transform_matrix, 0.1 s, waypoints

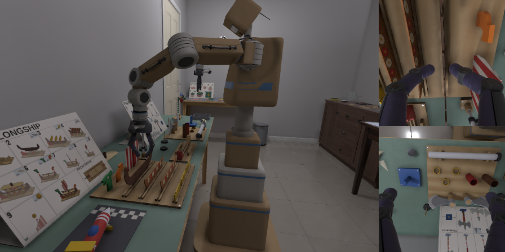R 308 -350 313, 0 0 -100, 0 100 0, 126, tips 0 -74 146, 0 74 147. L 438 424 98, -1 0 -100, 100 0 -1, 21, tips 0 19 146, 0 -18 147. Base. Camera 113 1166 423, 17 -95 -25, -98 -18 2
right matrix: -1.000 0.001 0.003 0.308 0.001 1.000 0.000 -0.350 -0.003 0.000 -1.000 0.313; gripper: 0.126; thumb: 0.000 -0.074 0.146; index: 0.000 0.074 0.147
left matrix: 0.001 1.000 -0.011 0.438 1.000 -0.001 0.003 0.424 0.003 -0.011 -1.000 0.098; gripper: 0.021; thumb: 0.000 0.019 0.146; index: 0.000 -0.018 0.147
base: 0.000 0.000 0.000

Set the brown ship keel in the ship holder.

right matrix: -1.000 0.001 -0.001 0.308 0.001 1.000 0.001 -0.351 0.001 0.001 -1.000 0.313
left matrix: 0.015 1.000 -0.005 0.442 1.000 -0.015 0.002 0.435 0.002 -0.005 -1.000 0.087; gripper: 0.020; thumb: 0.000 0.020 0.146; index: 0.000 -0.019 0.147
base: 0.000 -0.001 -0.001
